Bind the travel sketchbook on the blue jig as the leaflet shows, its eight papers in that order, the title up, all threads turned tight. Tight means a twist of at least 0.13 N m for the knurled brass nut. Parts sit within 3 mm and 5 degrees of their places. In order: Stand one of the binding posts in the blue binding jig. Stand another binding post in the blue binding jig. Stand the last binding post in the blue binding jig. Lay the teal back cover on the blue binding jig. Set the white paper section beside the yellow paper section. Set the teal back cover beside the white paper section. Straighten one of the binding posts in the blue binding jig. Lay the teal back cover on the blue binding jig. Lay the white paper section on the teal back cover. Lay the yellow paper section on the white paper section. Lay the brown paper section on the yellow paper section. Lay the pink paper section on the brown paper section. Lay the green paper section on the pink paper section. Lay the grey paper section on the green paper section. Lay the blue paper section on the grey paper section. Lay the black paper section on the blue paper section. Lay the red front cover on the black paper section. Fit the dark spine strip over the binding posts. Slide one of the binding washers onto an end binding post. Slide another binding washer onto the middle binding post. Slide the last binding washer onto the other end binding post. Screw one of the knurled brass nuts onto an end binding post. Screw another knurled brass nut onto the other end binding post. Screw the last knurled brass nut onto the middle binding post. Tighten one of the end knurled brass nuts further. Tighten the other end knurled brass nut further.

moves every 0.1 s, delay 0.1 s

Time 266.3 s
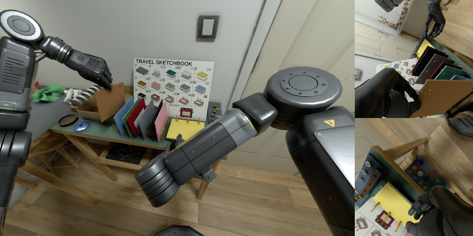C543 R504589315509506599509599493011t514534624i520560626m504559625r487559622l473561609e558532295 L433552353508591542402500519000t515460624i517447625m506456564r490459557l479459552e395559286 E504533

R492492496513483507500m500501500 L506456492497502493500t503484494m500499499r500499499l500499499e508472506
R492493496513484507500 L509474486494505487500
R492493497513483508500 L512490483493507484500
R492493497512483508500 L513498482492507483500
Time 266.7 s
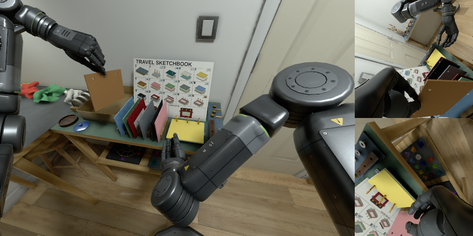C543 R499586314488489599499599511012t515533624i521561626m504560625r487561622l473563609e560530295 L436537350520591536403512522000t515460624i517447625m506455563r490458556l478458551e398549289 E504533

R492493497512483507500 L513502482493507482500
R492492496513483507500e517514502 L514502481492507482500
R492492497513484507500e525527504 L513503482492507482500
R492493497513484508500e531537504 L514503482492507482500
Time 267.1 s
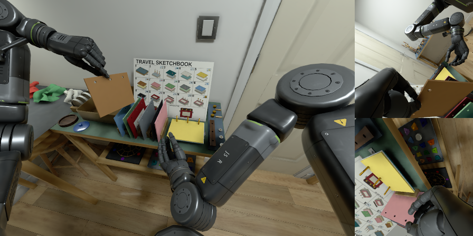C543 R495583313469472591485596525013t515533624i521561626m504560625r487561622l473563609e564530295 L441538343543587525411536528000t515460624i517447625m506455563r490458556l478458551e397556288 E504533

R492493498513483508500e534534501 L514504482492507482500
R491492498513483508500e534533498 L514504482492507482500
R491492498513483507500e528522496 L513503482492507482500
R491492498513483507500 L514503481492507482500
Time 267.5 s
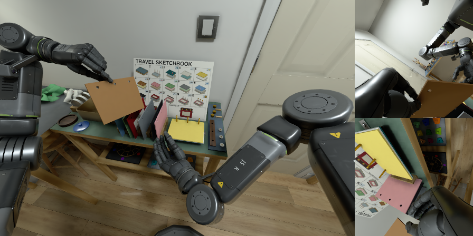C543 R491580311455454576469589535013t515533624i521561626m504560625r487561622l473563609e576543295 L447539336564576511425559531000t515460624i517447625m506455563r490458556l478458551e396566286 E504533

R491492498513483507500 L514504482493507482500
R490492499513483507500 L514504482492507483500t504484494i502515494r500499500
R488490500513484507500 L512504485493506485500
R486486503512485507500 L510503487494505488500
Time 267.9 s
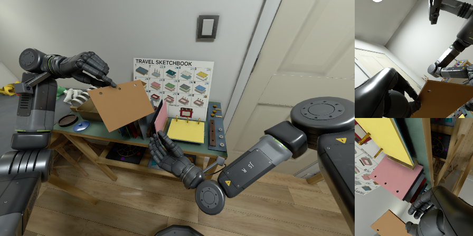C543 R486576310445438556453579540013t515533624i521561626m504560625r487561622l473563609e583547294 L452540329580560498444577530000t514460624i516447625m506455562r490458556l478458551e398578283 E504533

R484481506509488506500e498492500 L506501492497503492500
R484480508506493503500e493488501
R489485506503497501500 L501498498
R495492502
